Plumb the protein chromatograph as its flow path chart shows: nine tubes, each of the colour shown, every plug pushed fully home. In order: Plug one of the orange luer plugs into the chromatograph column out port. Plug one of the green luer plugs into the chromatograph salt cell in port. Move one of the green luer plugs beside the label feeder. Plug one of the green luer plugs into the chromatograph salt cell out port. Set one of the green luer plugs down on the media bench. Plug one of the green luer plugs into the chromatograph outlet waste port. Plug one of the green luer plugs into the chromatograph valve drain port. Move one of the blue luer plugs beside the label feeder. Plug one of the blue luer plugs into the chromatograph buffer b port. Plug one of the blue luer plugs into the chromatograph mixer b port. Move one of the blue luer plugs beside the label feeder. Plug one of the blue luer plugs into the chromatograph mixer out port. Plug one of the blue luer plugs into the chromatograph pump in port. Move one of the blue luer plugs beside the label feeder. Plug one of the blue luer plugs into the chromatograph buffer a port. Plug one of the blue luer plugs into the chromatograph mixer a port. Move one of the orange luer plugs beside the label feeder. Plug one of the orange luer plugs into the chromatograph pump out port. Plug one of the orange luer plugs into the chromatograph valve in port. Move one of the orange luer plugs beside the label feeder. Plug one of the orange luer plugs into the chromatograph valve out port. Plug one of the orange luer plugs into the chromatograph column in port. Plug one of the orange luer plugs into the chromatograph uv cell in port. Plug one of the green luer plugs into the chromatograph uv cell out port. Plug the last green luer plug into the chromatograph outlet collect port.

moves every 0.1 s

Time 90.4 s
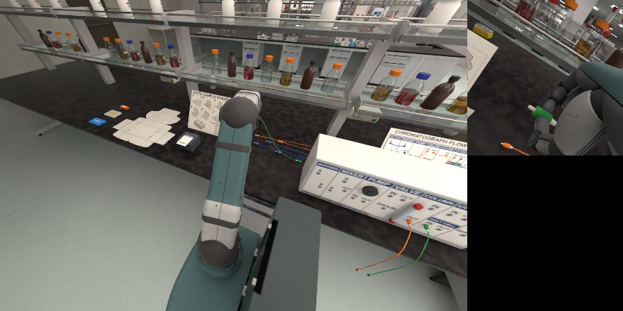C545 R529623463493591540542466584001t518534606i518556608m507545563e505552338 E434546

R498460497505500499500
R497460498505499498500
R496460498505499498500
R496460498505500499500
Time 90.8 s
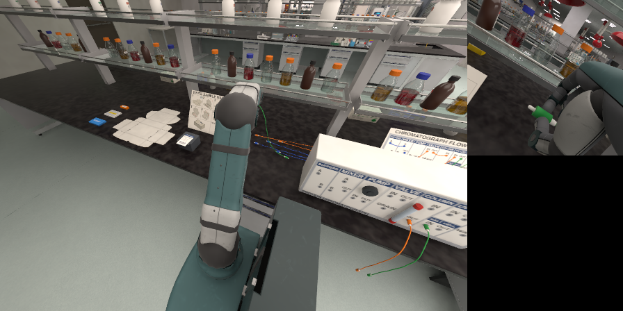C545 R528605462495588547540459582001t518534606i518556608m507545563e503547331 E434546

R496460498505500499500
R496460498505499499500
R496460497505499499500
R497461495505500499500
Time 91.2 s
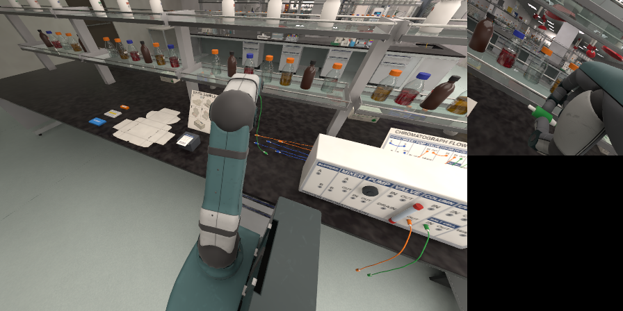C545 R526588461496585553539452579001t518534606i518556608m507545563e501543325 E434546

R500464490504500498500
R503469485503500498500
R505474482501501498500
R507478481501501498500
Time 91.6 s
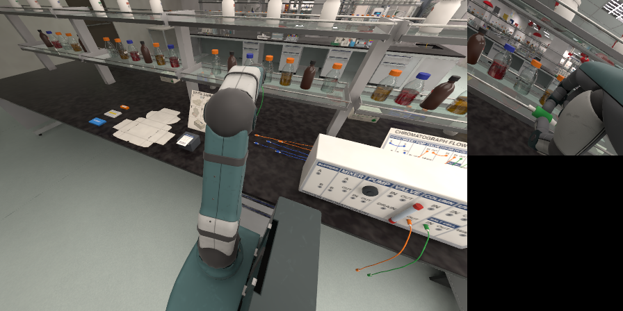C545 R528575455499583556538448577001t518534606i518556608m507545563e500539318 E434546

R508481480500501497500
R509482479500501497500
R511484474499502497500
R513488470499502497500
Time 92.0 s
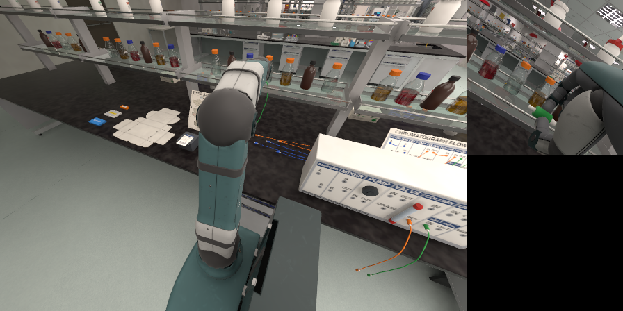C545 R531569446503583556538447576001t518534606i518556608m507545563e499535309 E434546

R515493467498503497500t500509496i502490494
R517498465496503497500
R518500464496503497500
R518501464496504497500t501511495i502489493
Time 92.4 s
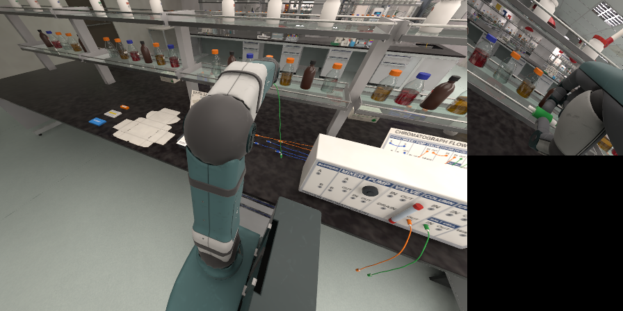C545 R539567430510584553539448576001t517535606i519556608m507545563e497532297 E434546

R518502464495504497500t502513494i503487492
R518502464495504497500t502514493i503486491
R518502465496504498500t503516492i503484490
R516502467496504498500t503518490i504483489
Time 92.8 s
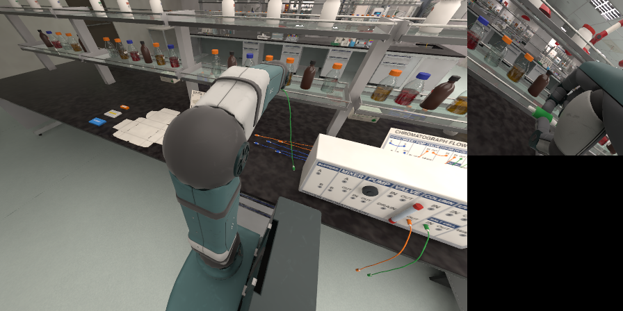C545 R546568416516586548541450576001t517535606i519556607m507545563e493531287 E434546

R513501472496503498500
R510501478497502498500
R509501481497502499500t502516492i503485490
R509501482497502499500t502512494i503488492m500501499
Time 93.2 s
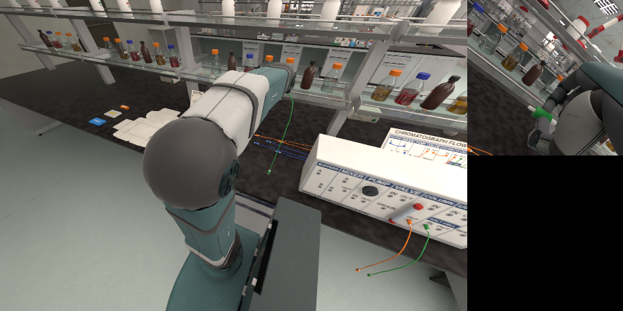C545 R550569406520588543543453577000t517535606i519556608m507545563e490531281 E434546

R509501483498502499500t501507497i502492495
R507501484498502499500
R505500489
R503502494499501500500t501508496
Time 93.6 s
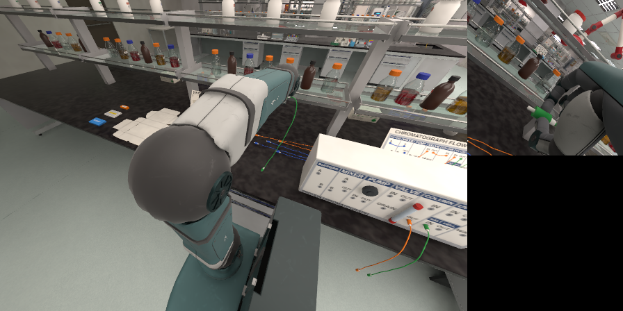C545 R553569399522589540545454577001t517534606i520556608m507546562e489532278 E434546

R501513499
R498525501500500501500
R496536503
R494542504501499501500
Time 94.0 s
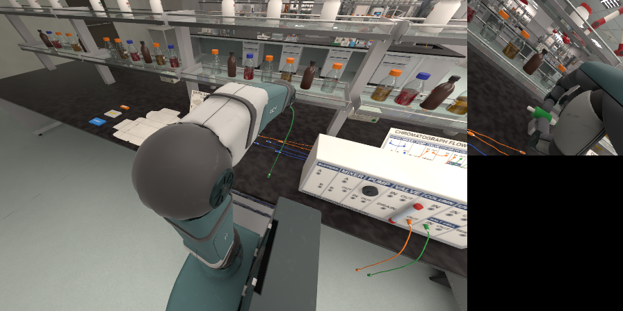C545 R552581400521589540545454577001t517534606i520556608m507546562e489531278 E434546

R492545505501499502500
R490544507500499504500
R483538512499499508500
R477531516499499510500
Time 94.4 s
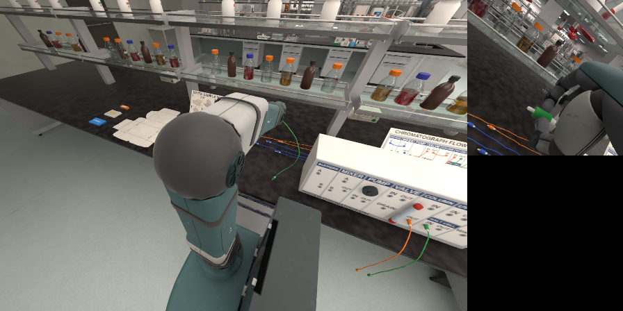C545 R547597403515590541547457577001t517534606i520556608m507546562e492531284 E434546

R483518512499499507500t502509496i501491495m500499501
R493506505500500503500t502511495i501489494
Rt502510495i500490494
Rt502508497i499491495
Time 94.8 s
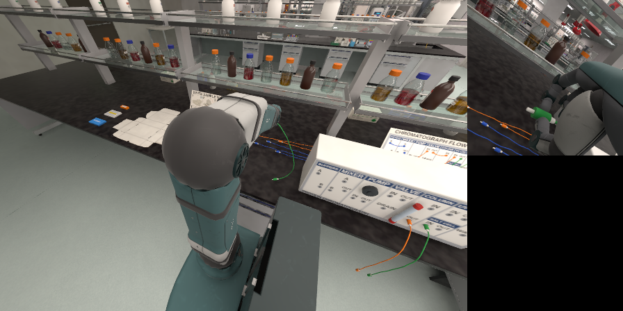C545 R543601406509591540549461578001t517534606i520556608m507545563e493531287 E434546

hold
Ri501492495
Rt502509496
hold
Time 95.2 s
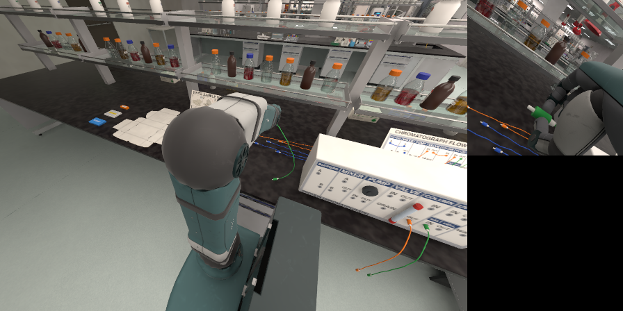C545 R543601406509591540549461578001t518534607i519556608m507545563e493531287 E434546

hold
R492507506499500504500
R480518514498499509500
R472526521497499512500
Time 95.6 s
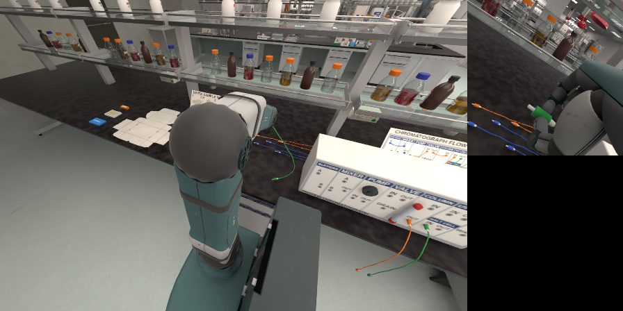C545 R537606410501592538552467579001t519534607i519556608m507545563e494531290 E434546

R470528523496500513500t501511494i502490494
R469527522496500513500t501513493i502489493
R468528521497500512500t502514492i503487492
R468529521497500511500t502516491i502485490
